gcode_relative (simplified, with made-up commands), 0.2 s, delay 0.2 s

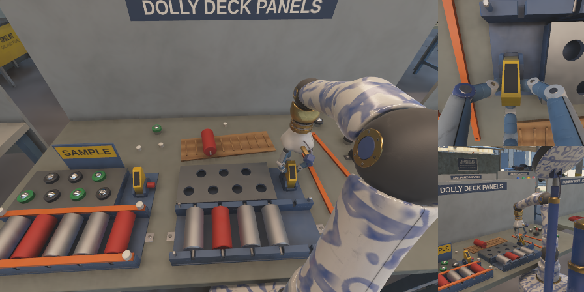R 441 -102 918, -9 -2 -100, 51 86 -6, 18, tips 0 -19 145, 15 11 145, -11 5 144. Base. Camera 22 147 1417, 73 -3 -69, -5 -100 0

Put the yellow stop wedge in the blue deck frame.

G91 G1 X0.0 Y0.0 Z0.0 A0.0 B0.0 C0.0 S23.0
M100 (thumb) 0.0 -2.2 -0.4
M100 (index) 2.0 1.0 0.4
M100 (middle) -1.6 1.1 0.2
